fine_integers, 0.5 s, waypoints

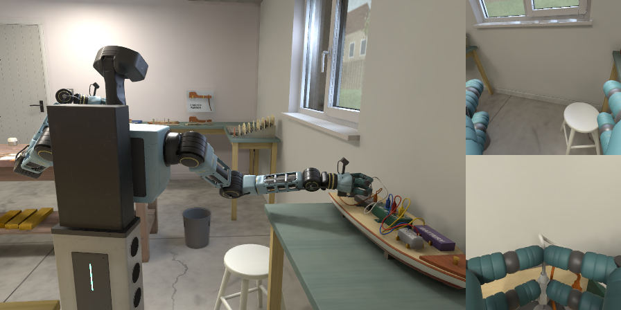R 202 -872 141, -6 -100 -3, -100 6 2, 0, tips 19 -6 108, 19 7 108, -19 10 110, -19 -10 110. L 453 176 371, 50 -83 -23, -86 -49 -10, 112, tips 19 66 131, 19 -66 131, -19 -66 131, -19 66 131. Camera -893 -456 476, 97 9 -22, 9 -100 2
20226,-87157,14060,11920,-12451,11372,0,1857,-625,10830,1857,720,10827,-1857,988,10965,-1857,-999,10984,45308,17615,37051,17770,-11292,14913,11170,1857,6612,13103,1857,-6616,13100,-1857,-6616,13100,-1857,6616,13100

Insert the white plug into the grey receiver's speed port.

20254,-87158,13316,11929,-12448,11376,0,1857,-451,10727,1857,428,10628,-1857,474,10674,-1857,-498,10663,45294,17576,37066,17768,-11289,14915,11170,1857,6612,13103,1857,-6616,13100,-1857,-6616,13100,-1857,6616,13100
